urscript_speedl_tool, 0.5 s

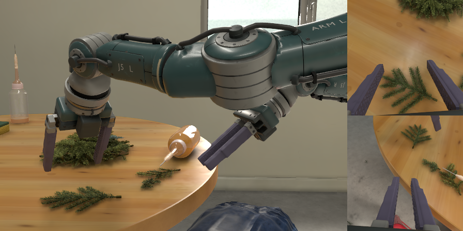R 63 196 667, -74 63 -22, -29 0 96, 21. L -181 196 667, -29 83 48, 85 0 52, 80. Camera 259, 0 17 99, 100 0 0

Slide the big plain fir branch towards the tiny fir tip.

speedl(in_tool([0.000, 0.000, 0.000, 0.00, 0.00, 0.00]), a=5) # right
rq_move(188) # right
speedl(in_tool([-0.045, -0.004, 0.070, -0.01, 0.06, -0.01]), a=5) # left
rq_move(0) # left
